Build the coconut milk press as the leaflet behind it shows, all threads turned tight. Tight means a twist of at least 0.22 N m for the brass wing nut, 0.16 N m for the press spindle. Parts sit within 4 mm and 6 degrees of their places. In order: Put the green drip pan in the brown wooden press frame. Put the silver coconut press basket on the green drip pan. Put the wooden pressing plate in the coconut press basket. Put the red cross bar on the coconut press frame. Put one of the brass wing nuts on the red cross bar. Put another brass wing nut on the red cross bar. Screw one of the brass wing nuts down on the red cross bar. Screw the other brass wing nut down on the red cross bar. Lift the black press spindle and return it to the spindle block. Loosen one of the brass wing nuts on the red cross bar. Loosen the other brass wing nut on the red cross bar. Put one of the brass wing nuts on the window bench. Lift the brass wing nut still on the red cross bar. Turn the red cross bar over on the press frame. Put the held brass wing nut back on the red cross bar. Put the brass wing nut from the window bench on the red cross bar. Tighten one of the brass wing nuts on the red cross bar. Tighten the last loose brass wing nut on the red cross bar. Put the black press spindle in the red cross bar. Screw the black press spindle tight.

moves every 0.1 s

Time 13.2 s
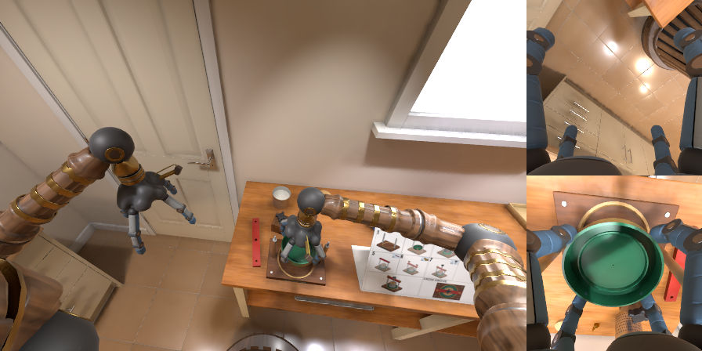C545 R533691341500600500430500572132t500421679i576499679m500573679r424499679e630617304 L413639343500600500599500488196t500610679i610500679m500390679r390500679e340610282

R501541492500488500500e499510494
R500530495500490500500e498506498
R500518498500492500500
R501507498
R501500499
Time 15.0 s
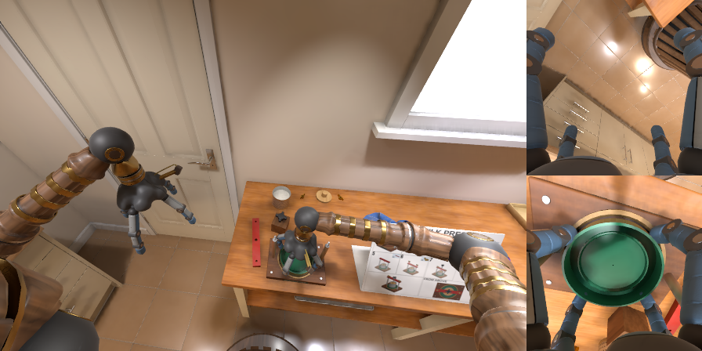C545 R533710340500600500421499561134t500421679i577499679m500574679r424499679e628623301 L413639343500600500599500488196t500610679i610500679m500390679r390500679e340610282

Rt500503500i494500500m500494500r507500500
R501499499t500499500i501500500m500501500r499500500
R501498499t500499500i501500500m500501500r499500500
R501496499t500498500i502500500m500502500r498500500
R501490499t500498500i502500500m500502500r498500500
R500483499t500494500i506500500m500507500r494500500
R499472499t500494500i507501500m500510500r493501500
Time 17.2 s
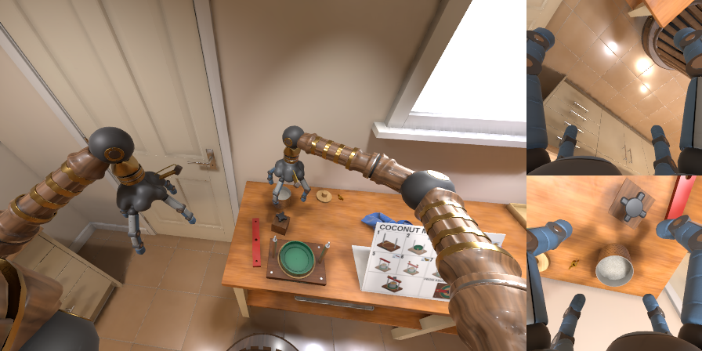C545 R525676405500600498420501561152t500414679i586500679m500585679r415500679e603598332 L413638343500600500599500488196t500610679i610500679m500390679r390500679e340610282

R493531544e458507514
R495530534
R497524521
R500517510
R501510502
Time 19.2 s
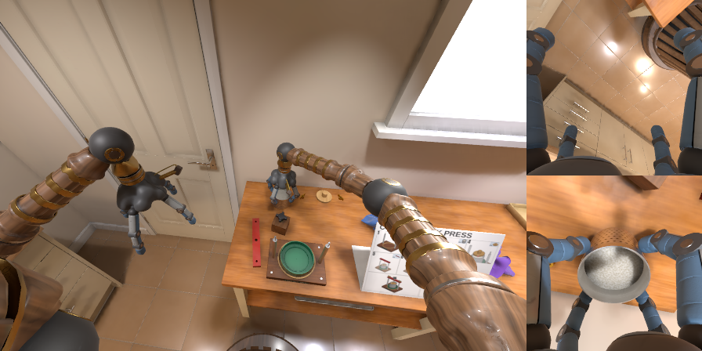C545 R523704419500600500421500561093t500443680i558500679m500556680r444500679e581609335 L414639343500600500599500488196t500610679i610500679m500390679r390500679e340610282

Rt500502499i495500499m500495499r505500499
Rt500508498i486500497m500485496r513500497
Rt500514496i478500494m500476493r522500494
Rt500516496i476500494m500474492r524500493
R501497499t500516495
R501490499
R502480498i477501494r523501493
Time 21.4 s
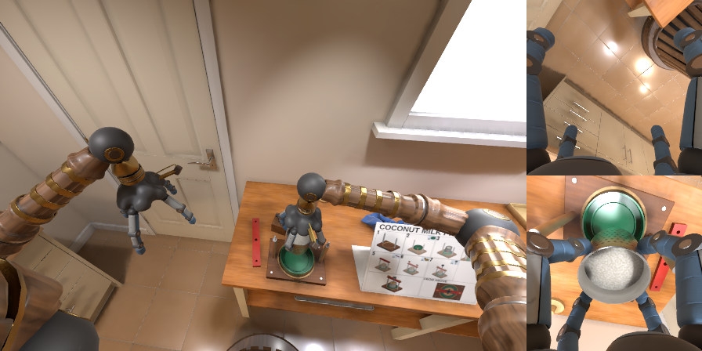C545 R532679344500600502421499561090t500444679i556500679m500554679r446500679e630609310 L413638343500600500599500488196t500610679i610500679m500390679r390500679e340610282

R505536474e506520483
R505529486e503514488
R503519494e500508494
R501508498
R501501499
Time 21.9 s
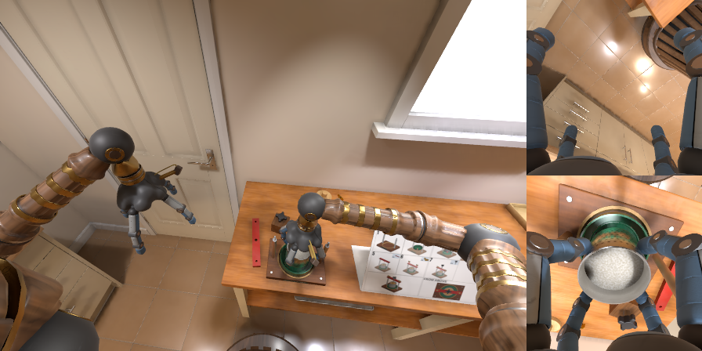C545 R533691339500600501421499561090t500444679i556500679m500554679r446500679e631616304 L413639343500600500599500488196t500610679i610500679m500390679r390500679e340610282

hold
hold
R500504499
R500510500
R500511500t500515496i477502494m499475493r523502493
R501508499
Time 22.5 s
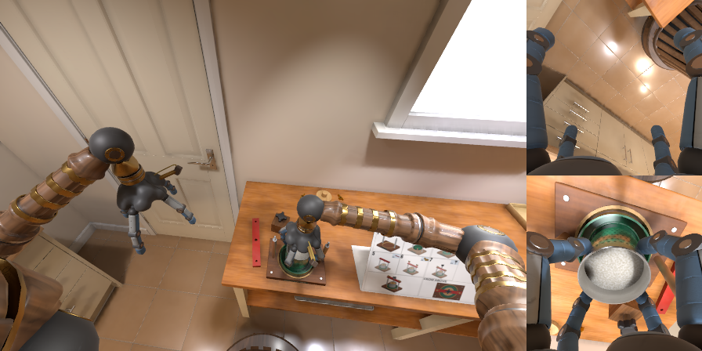C545 R533695340500600501421499561090t500444679i556500679m499554679r446500679e631618303 L413639343500600500599500488196t500610679i610500679m500390679r390500679e340610282

R501506498
R501505498
hold
hold
R501500499t500511497i483501496m500481495r518502495
R501499499t500504499i494500499m500493499r506501499
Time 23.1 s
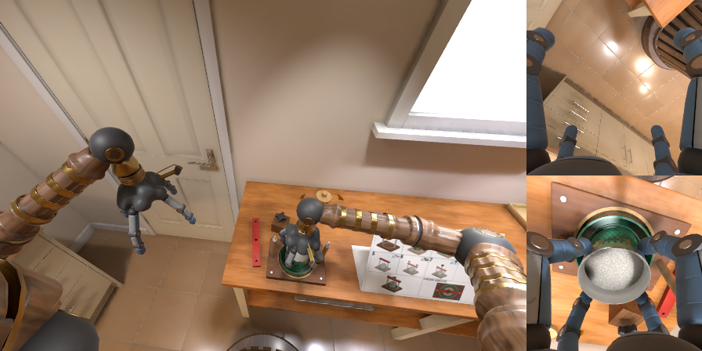C545 R533697340500600501421499561091t500444679i556501679m499555679r445500679e630619302 L413639343500600500599500488196t500610679i610500679m500390679r390500679e340610282

R501497499t500499500i501500500m500501500r499500500
R500496499t500499500i501500500m500501500r499500500
R500490499t500498500i502500500m500502500r499500500
R501483499t500498500i502500500m500502500r498500500
R501476499501501500500t500495500i505500500m500507500r494500500
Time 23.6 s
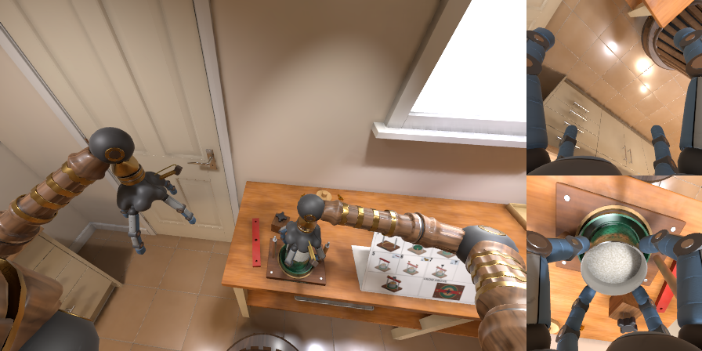C545 R533692340500600501421499561097t500441679i558501679m499558680r442500679e631617303 L413639343500600500599500488196t500610679i610500679m500390679r390500679e340610282

R500468501502503500500t500494500i506500500r493500500e502487507
R498459508504506500500t500496500i505499500m501506499e500483512
R497455517505509500500e496482515
R501459527505508500500
R508467537504506500500
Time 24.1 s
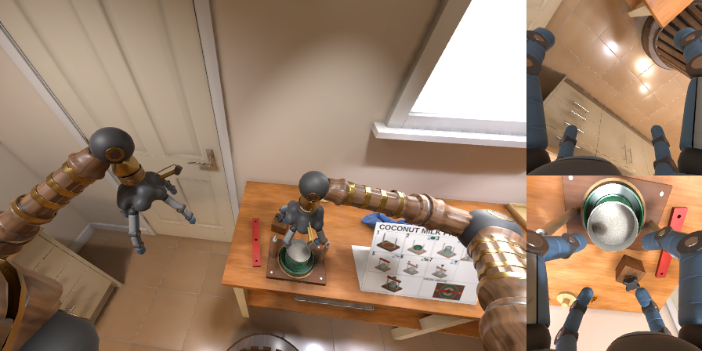C545 R533670350500600509429494570108t500437679i564500679m500564679r436500679e631609309 L413639343500600500599500488196t500610679i610500679m500390679r390500679e340610282

R517480545503505500500
R525491550503504500500
R530500552503503500500m500499500e505490500
R533507551502503500500e505493499
R534511549502503500500e503496499
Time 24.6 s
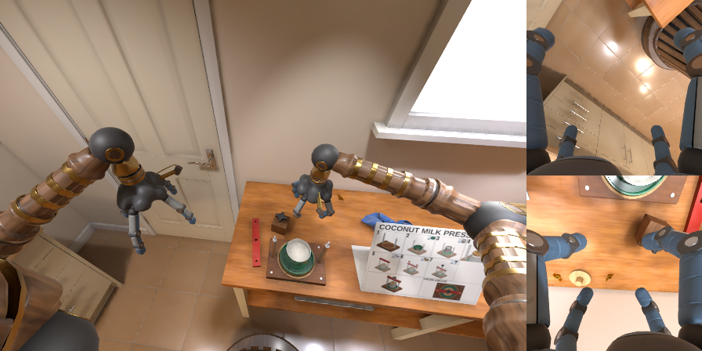C545 R547668378501599512434492575108t500437679i564500679m500564679r436500679e632602310 L413639343500600500599500488196t500610679i610500679m500390679r390500679e340610282

R535514548503502500500e501499500
R535516547503502500500e498500502
R535518546503502500500e495502504
R536520546503502500500e492503506
R536522545e489505508
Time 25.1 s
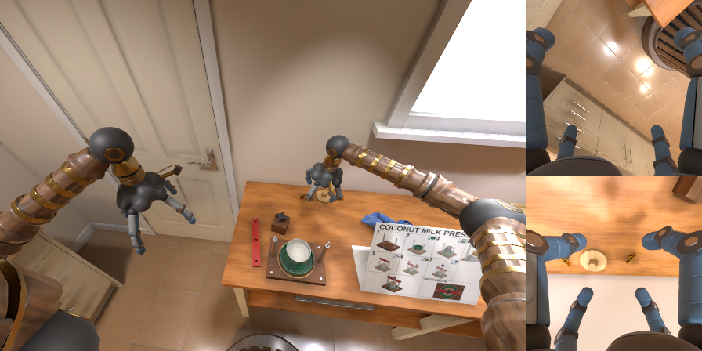C545 R567678405501599514437490577108t500437679i564500679m500564679r436500679e631602312 L413639343500600500599500488196t500610679i610500679m500390679r390500679e340610282

R535524544502502500500e486505510
R533525542503502499500e483506512
R529525537503501499500e481507512
R524524529502501500500e482507510
R516520518502501500500
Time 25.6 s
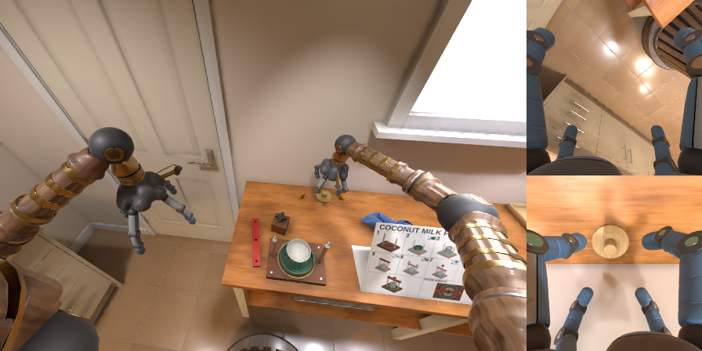C545 R582691425501599516439488578108t500437679i564500679m500564679r436500679e622605318 L413639343500600500599500488196t500610679i610500679m500390679r390500679e340610282

R508515508
R504508501
hold
R501500499
hold
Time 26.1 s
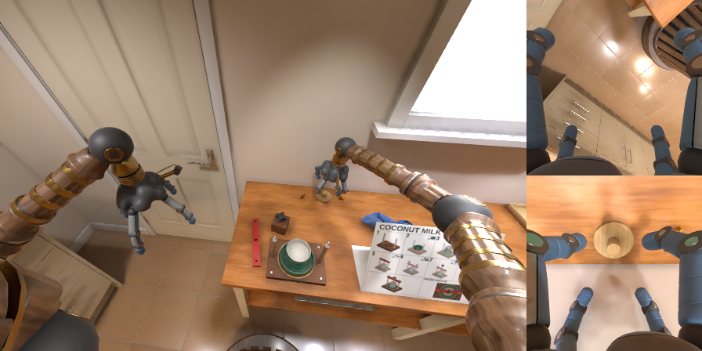C545 R583694427502599517439487578108t500437679i564500679m500564679r436500679e620606318 L413638343500600500599500488196t500610679i610500679m500390679r390500679e340610282

R501501499t500503500i497500500m500497500r503500500
R501505498t500508500i492500500m500492500r509500500
R501509497501500499500t500512500i488500500m500488500r512500500
R500510497t500512500i488500500m500488500r512500500
R500511498t500512500i488500500m500488500r513500500
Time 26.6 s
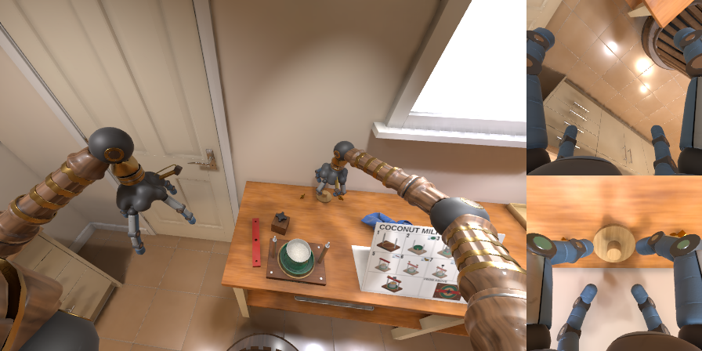C545 R583698426503598518439488578083t500449679i552500679m500552679r448500679e620608318 L413639343500600500599500488196t500610679i610500679m500390679r390500679e340610282

R501512499t500512500i488500500m500488500r513500500
R501512500t500512500i488500500m500488500r513500500
R500511500500501500500t500512500i487500500m500488500r513500500
R501510500t500512500i487500500m500488500r513500500
R501511500t500512500i487500500m500488500r513500500
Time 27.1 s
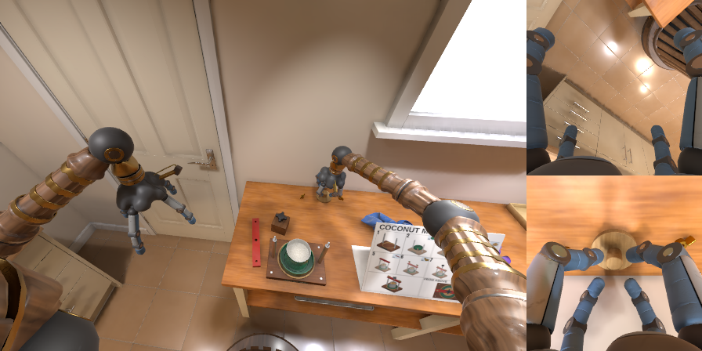C545 R584705427503598517439488579047t500468679i534500679m500535679r467500680e617612318 L413639343500600500599500488196t500610679i610500679m500390679r390500679e340610282

R501511501t500512500i487500500m500488500r514500500e491502505
R500511501t500512500i487500499m500487500r514500499
R501510501t500511500i487500499m500487500r509500499
R501509500t500506500i494500499m500494499r507500499
R501507500t500502499i498500499r503500499
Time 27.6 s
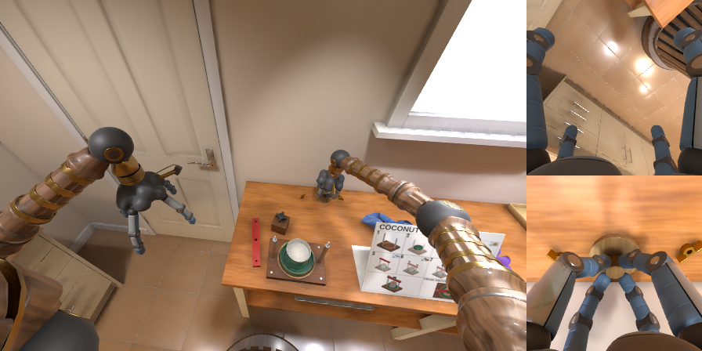C545 R584711428503598517439488579024t500480681i522500680m500523681r479500680e614613320 L413638343500600500599500488196t500610679i610500679m500390679r390500679e340610282

Rt500507495i490500494m500489493r512500494
Rt500513492i481500489m500481489r520500488
Rt500516490i476500486m500476486r524500485
Ri477500487
hold
Rt500515492
hold
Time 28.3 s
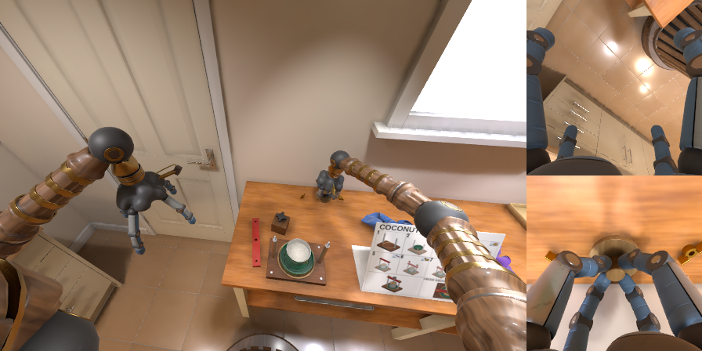C545 R584712428503598517439488579021t500481678i521500679m500522679r480500679e613614320 L413638343500600500599500488196t500610679i610500679m500390679r390500679e340610282

hold
R500492499
R499484497
R496479489
R491477479e517493492
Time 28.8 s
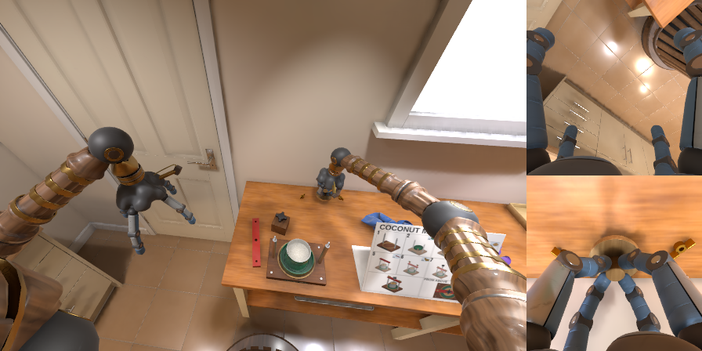C545 R582705425503598518439488579021t500481679i521500679m500522679r480500679e617612318 L413638343500600500599500488196t500610679i610500679m500390679r390500679e340610281

R484474468e522493488
R479471459e523496484
R476469454e522496484
R474470451e519495486
R474471450e515496488
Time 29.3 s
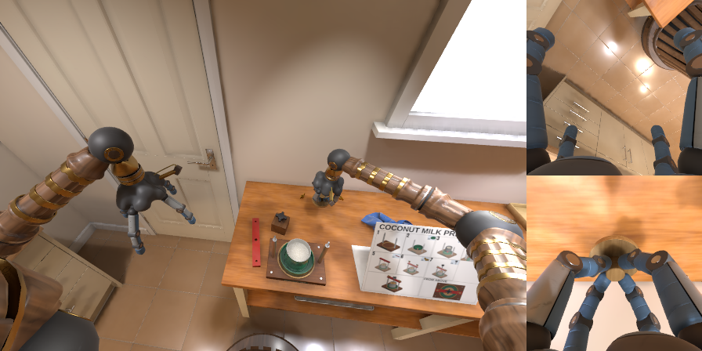C545 R569689402503598519439487579021t500481679i521500679m500522679r480500679e631609308 L413638343500600500599500488196t500610679i610500679m500390679r390500679e340610282

R474471451e512496490
R474472450e510496492
R473473450e507497494
R473474450e504497497
R473475449498499501500e502498499
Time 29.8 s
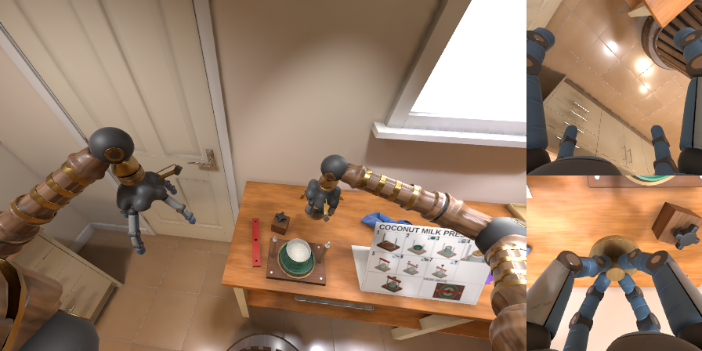C545 R554674375503598519439487578021t500481679i521500679m500522679r480500679e637607302 L413639343500600500599500488196t500610679i610500679m500390679r390500679e340610282

R473480448m500478488e499501500
R472486447e496505501 L501499499
R471497445498500500500e491511503
R471507446e489516503
R475515455e489518501
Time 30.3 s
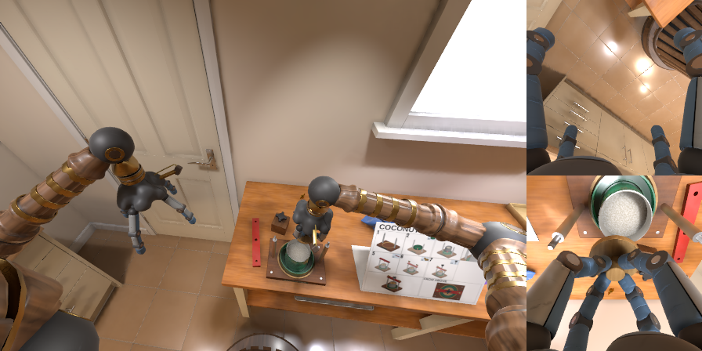C545 R538672347502598517439488578021t500481679i521500679m500522679r480500679e635612302 L413639343500600500599500488196t500610679i610500679m500390679r390500679e340610282

R481521465e490518499
R489521478
R496516490
R500508497
hold
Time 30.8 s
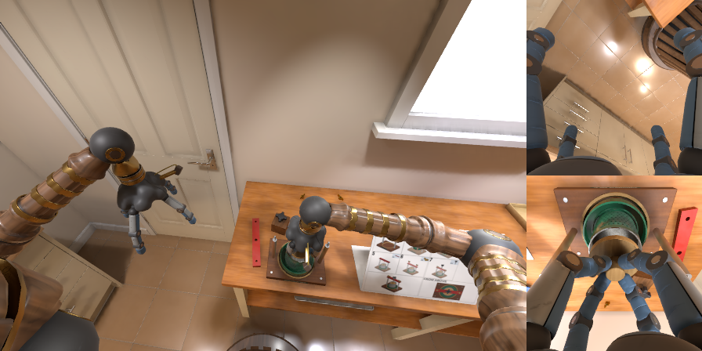C545 R533680339502599517439488578021t500481679i521500679m500522679r480500679e632618301 L413639343500600500599500488196t500610679i610500679m500390679r390500679e340610282

hold
hold
R501505499498500501500
R501511499497500502500
R501514499
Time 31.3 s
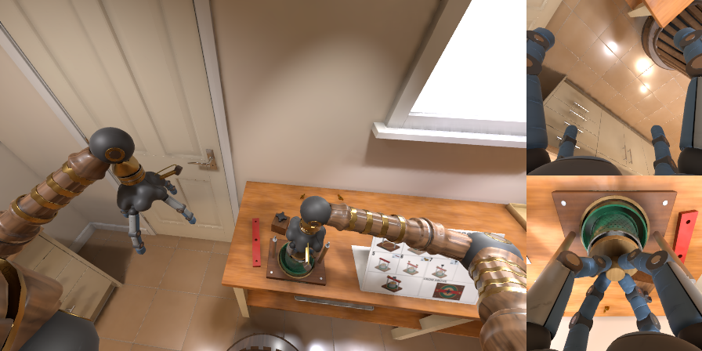C545 R533684339501599514439490579021t500481679i521500679m500522679r480500679e632620300 L413639343500600500599500488196t500610679i610500679m500390679r390500679e340610282

R501514499
R501513499
R501511498
R500508498
R501505499
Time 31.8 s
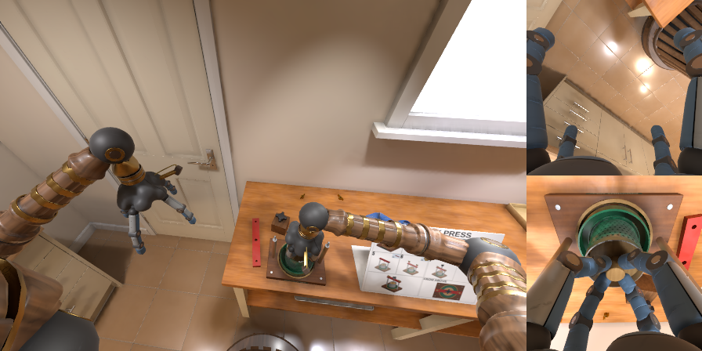C545 R533690339501599514439489579021t500481679i521500679m500522679r480500679e632623298 L413639343500600500599500488196t500610679i610500679m500390679r390500679e340610282

R501502499
R501500499
R501500499
hold
hold
hold
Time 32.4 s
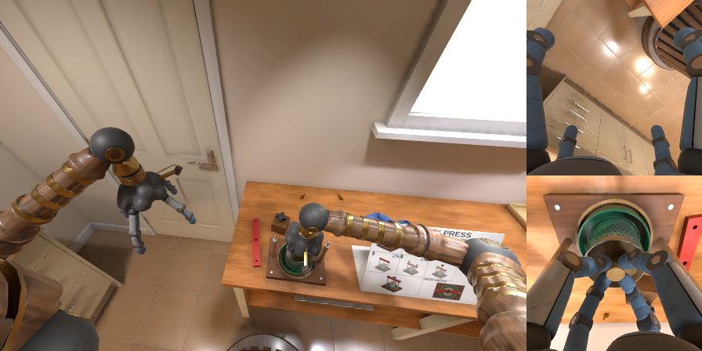C545 R533690339501599514439489579021t500481679i521500679m500522679r481500679e632623298 L413639343500600500599500488196t500610679i610500679m500390679r390500679e340610282

Ri477501487r522499487
Rt500512494i481501490m500482491r518499490
Rt500505498i493500497m500493497r507500497
R501499499t500499500i501500500m500501500r499500500
R501498499i501500500m500501500r499500500
R501496499t500498499i501500499m500502499r499500499
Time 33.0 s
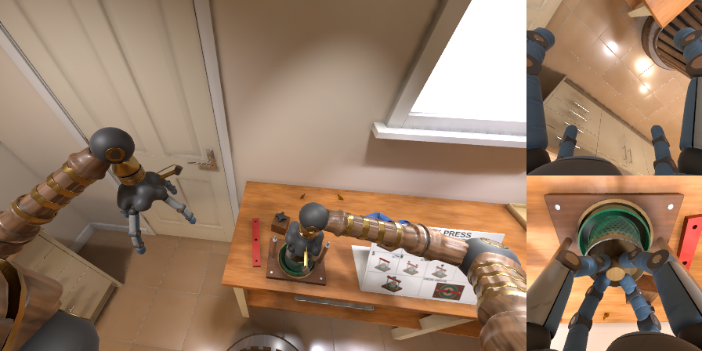C545 R533690339501599514439489579026t500479679i523500680m500524680r478500680e632623298 L413639343500600500599500488196t500610679i610500679m500390679r390500679e340610282

R501491499t500498499i502500499m500502499r498500499
R501485499t500495499i505500499m500505499r495500499
R501481500499499500500t500489500i511500500m500510500r489500500e501490508
R501480503498498500500t500485500i515500500m500514500r485500500e499486512
R502479516496496499500t500483501i517500501m500517501r482500501e496484516
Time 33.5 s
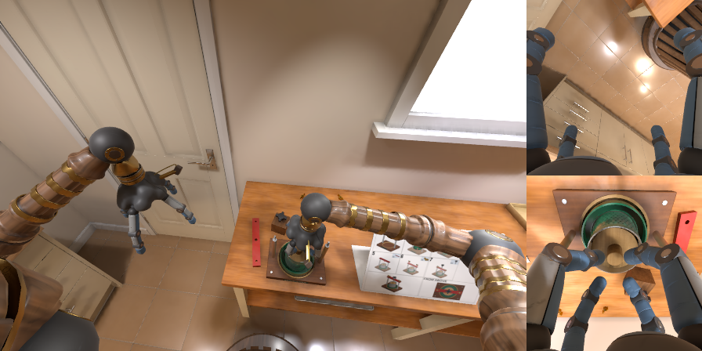C545 R534681341501599512437491577050t500466678i535500679m500535678r467500678e632618301 L413638343500600500599500488196t500610679i610500679m500390679r390500679e340610283

R502478529495495498500t500484500i515500500m500516500r483500500e491481522
R496480541495496499500t500490500m500510500e484480528
R489483549496496499500r494500500
R477493546497497499500
R465504537498498499500
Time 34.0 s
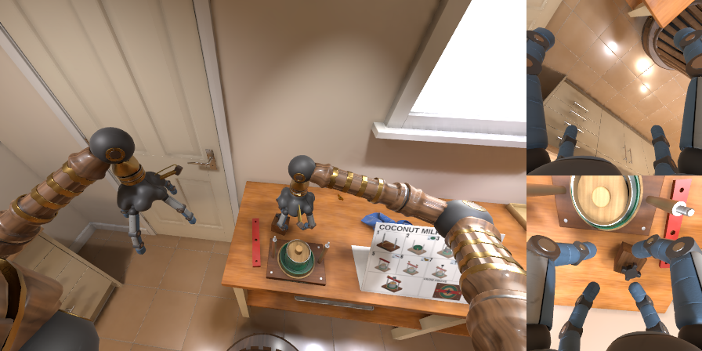C545 R526674364503600503432500573075t500453679i547500679m500547679r453500679e621609316 L413639343500600500599500488196t500610679i610500679m500390679r390500679e340610282

R455514526499498499500e452501531
R448521517499497500500e449504527
R447528508e449510520
R449533500500498500500e451515514
R455538491500498500500e456518508
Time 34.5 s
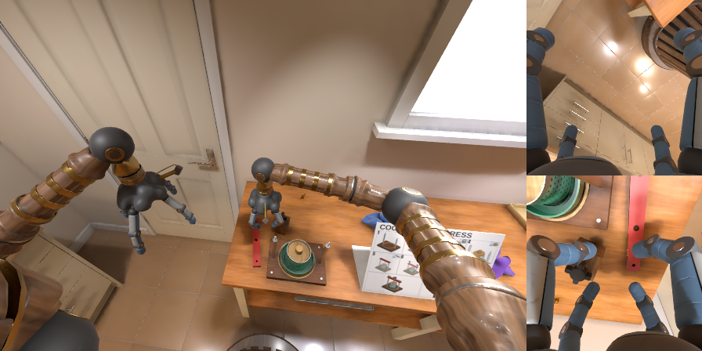C545 R499687371504600499429504570075t500453679i547500679m500547679r453500679e594612330 L414638343500600500599500488196t500610679i610500679m500390679r390500679e341610282

R462541484499498500500e464520501
R477542481e477521495
R491541480500499501500e490521491
R499532485500499501500
R502521492
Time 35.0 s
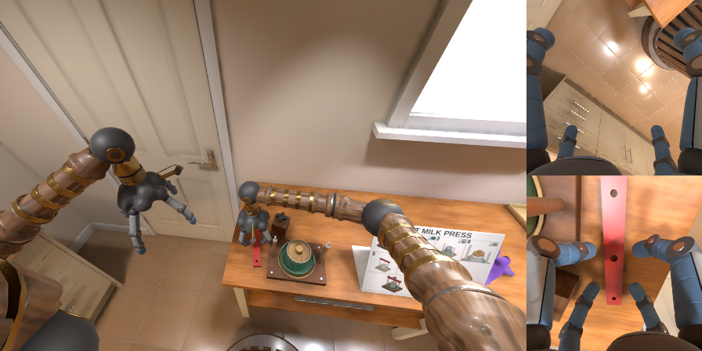C545 R490708364504600497427505568075t500453679i547500679m500547679r453500679e583623328 L414639343500600500599500488196t500610679i610500679m500390679r390500679e341610282

R501510497
R501503498
hold
R501499499
R501500499t500502500i498500500m500499500r502500500
